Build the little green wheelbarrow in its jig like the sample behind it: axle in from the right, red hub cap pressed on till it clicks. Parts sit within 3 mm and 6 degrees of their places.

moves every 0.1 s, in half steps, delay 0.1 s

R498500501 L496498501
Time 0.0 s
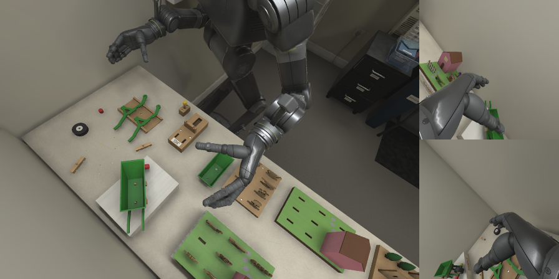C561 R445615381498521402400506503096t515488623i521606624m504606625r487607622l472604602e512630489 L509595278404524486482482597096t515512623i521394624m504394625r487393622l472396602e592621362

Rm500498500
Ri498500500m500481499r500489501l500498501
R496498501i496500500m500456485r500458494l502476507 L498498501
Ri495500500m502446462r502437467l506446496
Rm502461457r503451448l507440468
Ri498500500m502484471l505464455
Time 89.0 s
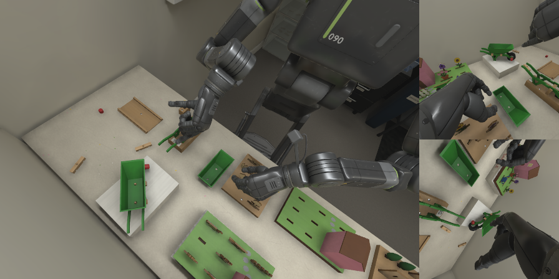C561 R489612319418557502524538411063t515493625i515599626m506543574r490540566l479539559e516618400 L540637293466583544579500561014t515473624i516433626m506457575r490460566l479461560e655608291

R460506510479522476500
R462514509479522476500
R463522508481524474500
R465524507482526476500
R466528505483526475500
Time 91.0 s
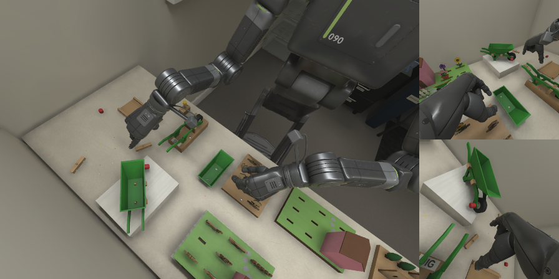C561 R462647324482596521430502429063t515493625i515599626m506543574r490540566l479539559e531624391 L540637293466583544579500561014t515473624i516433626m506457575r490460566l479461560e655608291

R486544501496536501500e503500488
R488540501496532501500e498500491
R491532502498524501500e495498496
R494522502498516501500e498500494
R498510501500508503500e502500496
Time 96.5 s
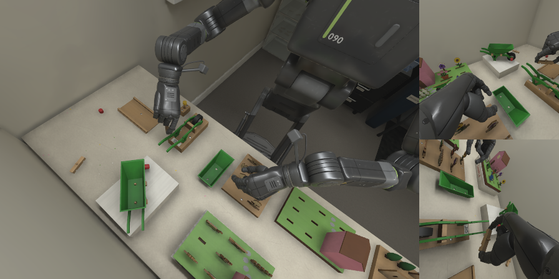C561 R483637335475597492529500404037t515512624i515582625m506545562r490542556l478541551e512606431 L540637293466583544579500561014t515473624i516433626m506457575r490460566l479461560e655608291

R536500515500458500500
R538504517502458499500 L502500499
R538506517502458499500
R538512517500458500500
R536516515500460500500
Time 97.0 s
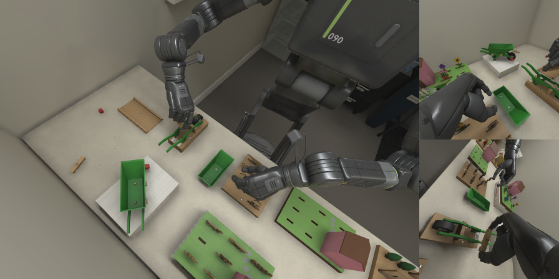C561 R492638339479597484561500421037t515512624i515582625m506545562r490542556l478541551e509601436 L540637293466583544579500561014t515473624i516433626m506457575r490460566l479461560e655608291

R532522513500462500500
R527528509500466500500
R519528506500474500500
R511522504502484499500
R504512502502492499500
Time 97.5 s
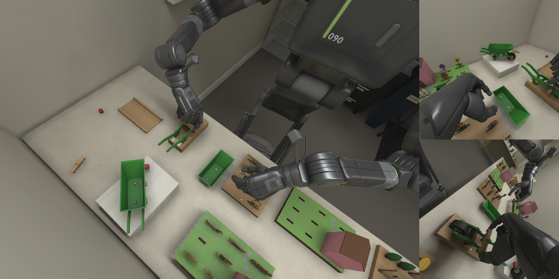C561 R498645342484597479580500439037t515512624i515582625m506545562r490542556l478541551e508600436 L540637293466583544579500561014t515473624i516433626m506457575r490460566l479461560e655608291

hold
hold
R502500496
R504504495498500501500
R502506496
R502506499
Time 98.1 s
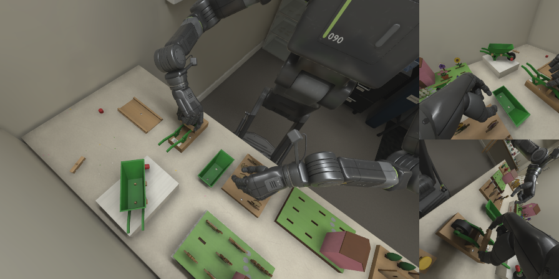C561 R498646341485596479581500441037t515512624i515582625m506545562r490542556l478541551e508601435 L540637293466583544579500561014t515473624i516433626m506457575r490460566l479461560e655608291

R502506499
R502508499
R502508499
R502508499
R502506499
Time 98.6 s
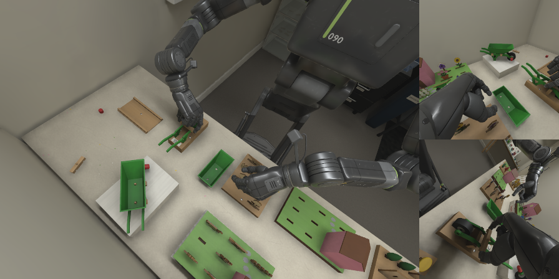C561 R498649341484596479580500441037t515512624i515582625m506545562r490542556l478541551e509601435 L540637293466583544579500561014t515473624i516433626m506457575r490460566l479461560e655608291

R502506499
hold
hold
hold
Rt501506500i500494500
R501498502t501500500i500499500
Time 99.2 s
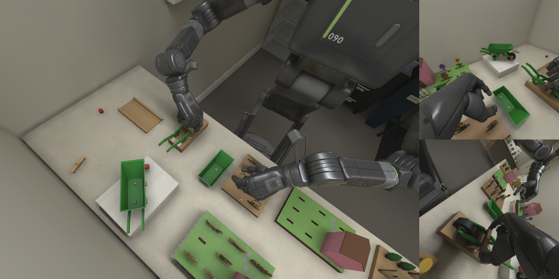C561 R498650341484596479580500441037t515512624i515582625m506545562r490542556l478541551e509602435 L540637293466583544579500561014t515473624i516433626m506457575r490460566l479461560e655608291

Rt500499500i500501500e504504499
R502498499t500499500i500502500
Rt500498500i500502500
Rt500497500i500502500
Rt500495500i500503500m500499504r500500503l500500502
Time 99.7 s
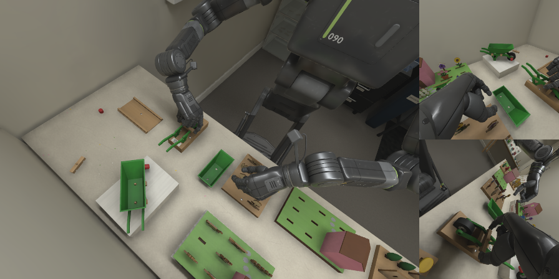C561 R498650341484596479580500441041t515509625i515585625m506545562r490542556l478541551e510602435 L540637293466583544579500561014t515473624i516433626m506457575r490460566l479461560e655608291

Ri500503500m500498507r500499504l500499503
R502494499m500499509r501497504l501498504
R499486498r500499505l501499505
R493478498499502498500m500500504r500500504l500500503
R480470493495504494500r500501503l500500503
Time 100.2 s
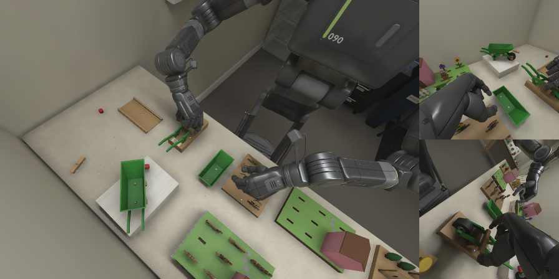C561 R497648341485596479580499440046t515505625i515588625m506543572r490540563l478540557e509601435 L540637293466583544579500561014t515473624i516433626m506457575r490460566l479461560e655608291

R465466487492504486500m500500502r500500502
R448472481487506477500r500500502
R439480479483510470500l501500501
R436490478482514466500
R437496480485514464500
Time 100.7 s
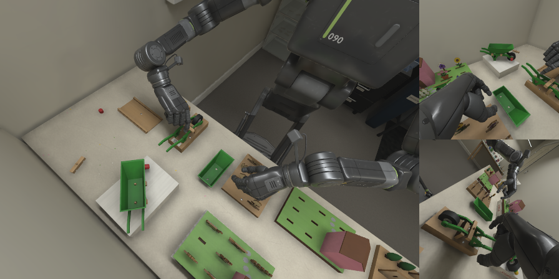C561 R485642336503595468573476436046t515505625i515588625m506543574r490541566l479539559e506603428 L540637293466583544579500561014t515473624i516433626m506457575r490460566l479461560e655608291

R440498480488516464500
R444500479492518466500
R444502479495520466500
R447502480496520465500
R448502481499522466500
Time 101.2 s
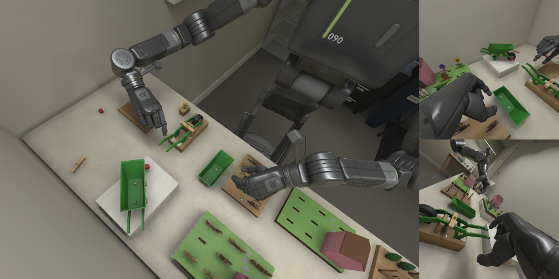C561 R470642330528586458548450428046t515505625i515588625m506543574r490541566l479539559e502605414 L540637293466583544579500561014t515473624i516433626m506457575r490460566l479461560e655608291

R451504482500524467500
R452504483503526468500
R455504484504528469500
R455502484505528471500
R456504485507528472500
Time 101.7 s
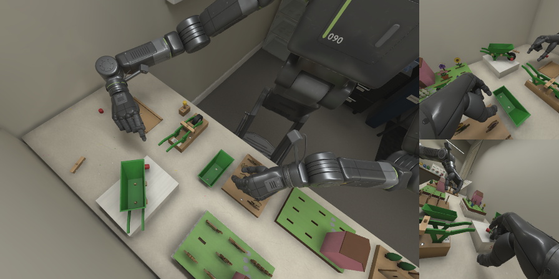C561 R459643326540579453518443420046t515505625i515588625m506543574r490541566l479539559e497603403 L540637293466583544579500561014t515473624i516433626m506457575r490460566l479461560e655608291

R459502486508530474500
R460504487508532474500
R462502486509532476500
R462504486509532476500
R464502485509534478500
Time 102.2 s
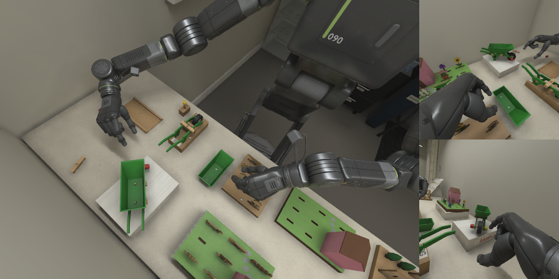C561 R449644322545572447483449416046t515505625i515588625m506543574r490541566l479539559e495601397 L540637293466583544579500561014t515473624i516433626m506457575r490460566l479461560e655608291

R465504487510534480500
R469504489510534480500
R469504489510536480500
R469502489511536482500
R468502487510536483500
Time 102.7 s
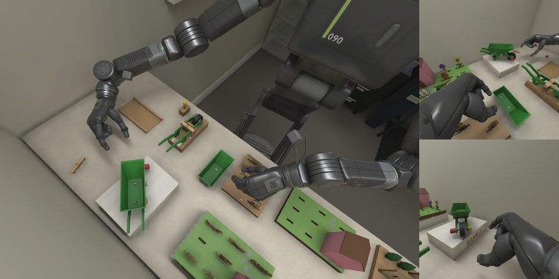C561 R440646318541569440450462422046t515505625i515588625m506543574r490541566l479539559e497603398 L540637293466583544579500561014t515473624i516433626m506457575r490460566l479461560e655608291

R469502489509538486500
R472504489509538486500
R472502489509538486500
R470504487509538486500
R470504487508540487500e498496514
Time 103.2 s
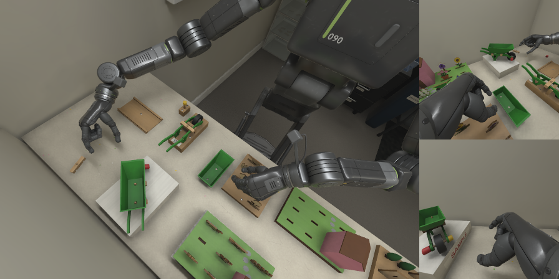C561 R431648315529570435423477441046t515505625i515588625m506543574r490541566l479539559e499605401 L540637293466583544579500561014t515473624i516433626m506457575r490460566l479461560e655608291

R472504489508540487500
R472504489508540487500
R473504488507540490500
R473504488506540491500
R475504487506540491500
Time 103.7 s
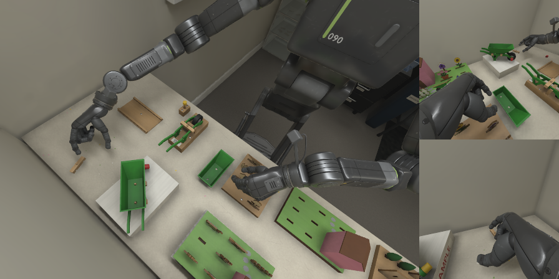C561 R423650312513572432405489469046t515505625i515588625m506543574r490541566l479539559e497602403 L540637293466583544579500561014t515473624i516433626m506457575r490460566l479461560e655608291

R472504486506540491500
R471504485504542492500
R472508486504542492500
R472510489504544492500
R472512489505544494500
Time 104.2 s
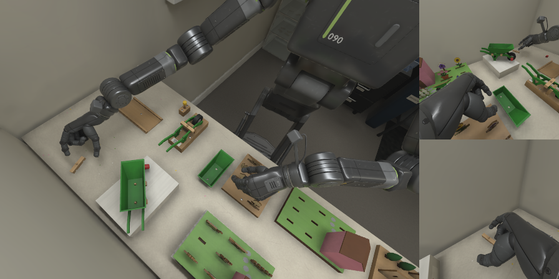C561 R415652308495574433400496504046t515505625i515588625m506543574r490541566l479539559e502607390 L540637293466583544579500561014t515473624i516433626m506457575r490460566l479461560e655608291

R473514488504542495500
R476516488502538496500
R480518490503532498500
R488516494503522498500
R495510496502514499500
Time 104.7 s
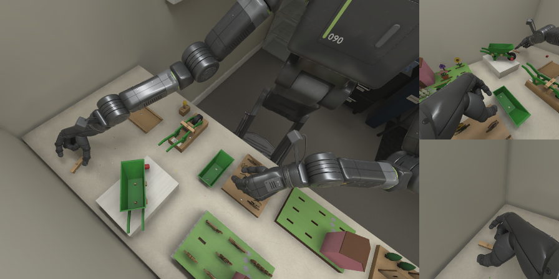C561 R408656305479575438405500532046t515505625i515588625m506543574r490541566l479539559e505605372 L540637292466583544579500561014t515473624i516433626m506457575r490460566l479461560e655608291

hold
hold
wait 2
R503498500
hold
hold
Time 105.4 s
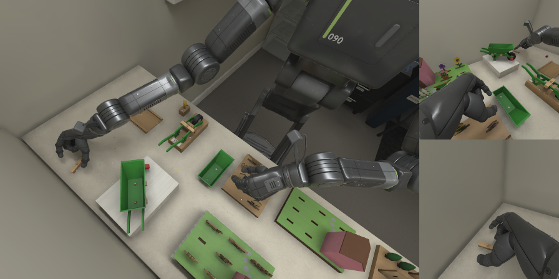C561 R407657305477576439406500535046t515505625i515588625m506543574r490541566l479539559e505605370 L540637293466583544579500561014t515473624i516433626m506457575r490460566l479461560e655608291

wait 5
R502496503
hold
hold
hold
R504506502t500503500i500496500
R506516501t500508500i500490500
R506524501t500511500i500487500
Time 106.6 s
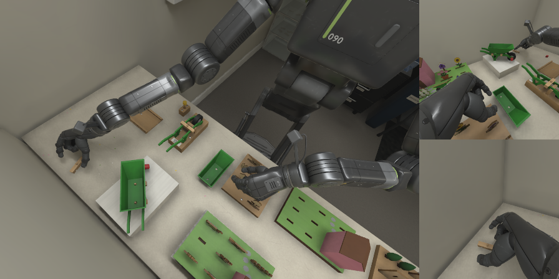C561 R408658306477576439406500535043t515507625i515586625m506543574r490541566l479539559e505605370 L540637293466583544579500561014t515473624i516433626m506457575r490460566l479461560e655608291

R504524499t500510500i500488500
R503522500498500501500t500509500i500488500
R503516500t500509500i500495500
Rt500509500i500495500
Rt500502499i500495499
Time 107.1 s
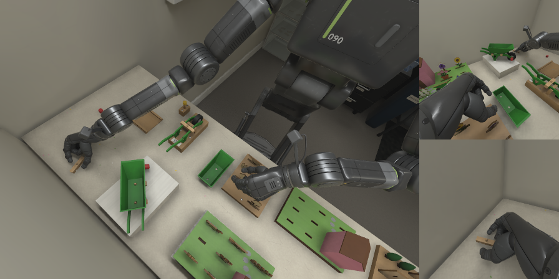C561 R408665306477575438406500535019t515522625i515569625m506543574r490541566l479539559e504603368 L540637292466583544579500561014t515473624i516433626m506457575r490460566l479461560e655608291

Rt500501500i500498500
Rt500501500i500499500
Rt500506499i500496499m500500499r500500499l500500499
R503500500t500504500i500496500m499500500r500499500l500499500
R503502500t500504500
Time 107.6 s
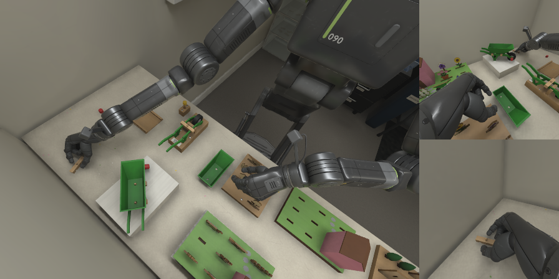C561 R408664306477575438406500535011t515528624i515564625m506543574r490541565l479539559e504603368 L540637293466583544579500561014t515473624i516433626m506457575r490460566l479461560e655608291

R503502500t500503501i500498501m500500501r500500501l500500501
Rt500504500i500496500
Rt500505500i500495500
Rt500505500i501495500
Rt500505500i501495500
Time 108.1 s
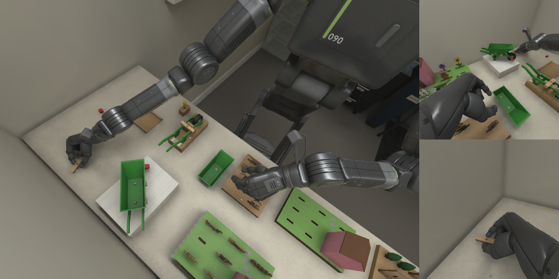C561 R408665305477575438406500535003t515533624i516559626m506543575r490540566l479539560e504602367 L540637293466583544579500561014t515473624i516433626m506457575r490460566l479461560e655608291

Rt500501499i500498499
R504488502t500505498i500494498m500500499r500500499l500500499
R508476504t501510496i502490496m500500497r500500497l501500497
R519458506500496500500t501512496i502489496
R536442511503492500500m500500497r500500497l501501497
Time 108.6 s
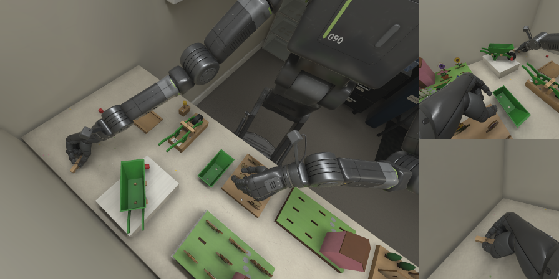C561 R409663306477575438406500535000t515535624i516557625m506543573r490540564l479539558e507606371 L540637292466583544579500561014t515473624i516433626m506457575r490460566l479461560e655608291

R556432518503486500500m500500497r500500497l501500497
R575430523503482500500m500500497r500500497l500500498
R589436528504476499500m500500497r500500497l500500498
R596442530504472499500
R596454530503466500500m500500497r500501497l500501498
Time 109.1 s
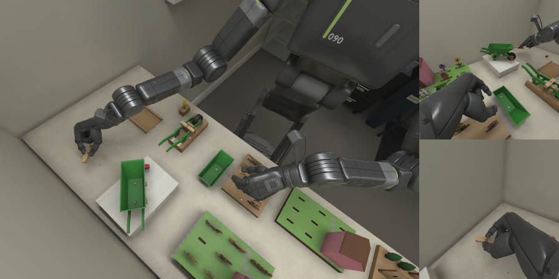C561 R426648311486578439402499521000t515535624i516557625m506544568r490540560l479539554e516617391 L540637293466583544579500561014t515473624i516433626m506457575r490460566l479461560e655608291

R595460529503462500500
R589466528503460500500m500500497l500501498e499492601
R583470527502460499500m500500497r499501498
R578478526500458497500
R574480524500458497500
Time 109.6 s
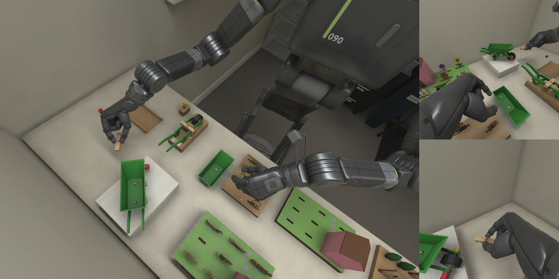C561 R449639319506579439401499489000t515535624i516557625m507544564r490541557l478541552e517616415 L540637293466583544579500561014t515473624i516433626m506457575r490460566l479461560e654608291

R573484523500458500500m500501499r500502499l500501499
R568486521499460498500
R567492522499460498500
R566494521498460497500
R567498519498460497500
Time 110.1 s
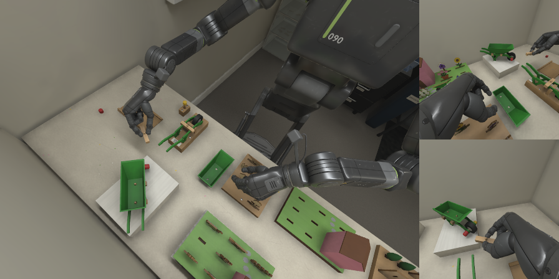C561 R469637325530579446412500452001t515535624i516557625m507545563r490543556l478542551e514607432 L540637293466583544579500561014t515473624i516433626m506457575r490460566l479461560e655608291

R567502519498460497500
R567512519496462498500
R564522519495464496500
R554530515495468496500
R540532510496474495500
